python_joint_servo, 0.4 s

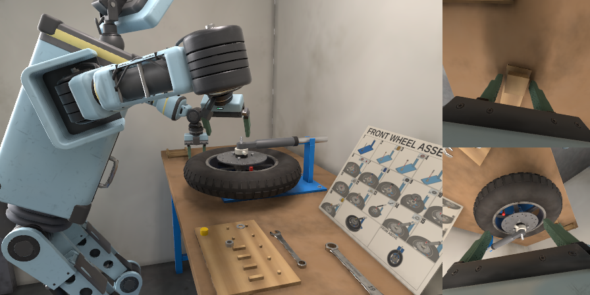R joints 132 49 -99 133 87 -57 28, 419 -94 261, 27 44 -86, -85 52 0, 110. L joints 92 76 -90 102 79 -69 -74, 424 462 24, 0 1 -100, 98 -20 0, 56. Torso joints 419. Base. Camera 158 -994 449, 25 94 -25, 97 -26 -2
right.servo_j([2.309, 0.861, -1.725, 2.313, 1.514, -1.003, 0.487])
right.gripper.move(0.110)
left.servo_j([1.600, 1.329, -1.569, 1.782, 1.376, -1.209, -1.286])
left.gripper.move(0.056)
torso.move(0.419)
base.move(0.000, 0.000, 0.000)

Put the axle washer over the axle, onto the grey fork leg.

right.servo_j([2.318, 0.859, -1.726, 2.319, 1.508, -1.019, 0.513])
right.gripper.move(0.107)
left.servo_j([1.610, 1.335, -1.560, 1.791, 1.385, -1.227, -1.288])
